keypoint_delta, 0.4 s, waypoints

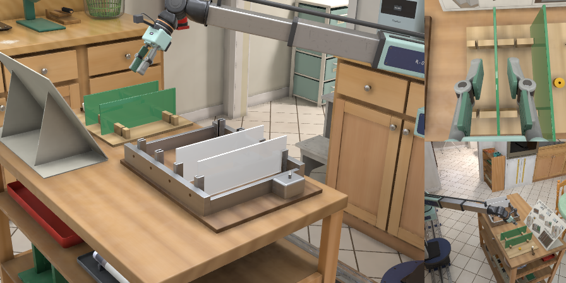R -222 488 1722, -51 76 -41, -63 0 78, 30. Base. Camera 688, 1 39 92, 100 -1 0

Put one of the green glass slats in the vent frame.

R498610498496499504502499498 B500500500
